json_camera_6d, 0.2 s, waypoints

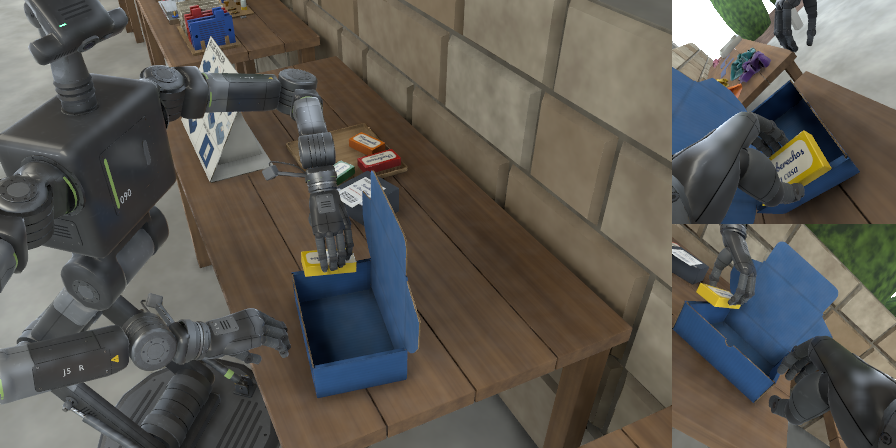R -121 217 1080, 43 59 69, 79 -62 3, 31, tips 15 24 124, 21 70 125, 4 69 126, -12 70 121, -27 72 110. L -23 69 1293, 6 84 54, -17 -52 83, 52, tips 15 -9 125, 21 -76 126, 4 -76 125, -12 -76 121, -28 -71 109. Base. Camera 973, -6 -79 -61
{"right": {"position": [-0.121, 0.217, 1.080], "rotation": [-0.445, -0.524, 0.726, 0.786, -0.618, 0.035], "gripper": 0.031, "thumb": [0.015, 0.024, 0.124], "index": [0.021, 0.070, 0.125], "middle": [0.004, 0.069, 0.126], "ring": [-0.012, 0.070, 0.121], "little": [-0.027, 0.072, 0.110]}, "left": {"position": [-0.023, 0.069, 1.293], "rotation": [-0.983, 0.148, -0.112, -0.174, -0.523, 0.834], "gripper": 0.052, "thumb": [0.015, -0.009, 0.125], "index": [0.021, -0.076, 0.126], "middle": [0.004, -0.076, 0.125], "ring": [-0.012, -0.076, 0.121], "little": [-0.028, -0.071, 0.109]}, "base": [0.000, 0.000, 0.000]}

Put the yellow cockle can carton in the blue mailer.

{"right": {"position": [-0.122, 0.217, 1.080], "rotation": [-0.445, -0.525, 0.726, 0.785, -0.619, 0.034], "gripper": 0.031, "thumb": [0.015, 0.024, 0.124], "index": [0.021, 0.070, 0.125], "middle": [0.004, 0.069, 0.126], "ring": [-0.012, 0.070, 0.121], "little": [-0.027, 0.072, 0.110]}, "left": {"position": [0.002, 0.137, 1.199], "rotation": [-0.979, 0.168, -0.119, -0.194, -0.560, 0.805], "gripper": 0.038, "thumb": [0.014, -0.028, 0.123], "index": [0.021, -0.065, 0.124], "middle": [0.004, -0.069, 0.124], "ring": [-0.012, -0.075, 0.121], "little": [-0.028, -0.072, 0.109]}, "base": [0.000, 0.001, -0.001]}
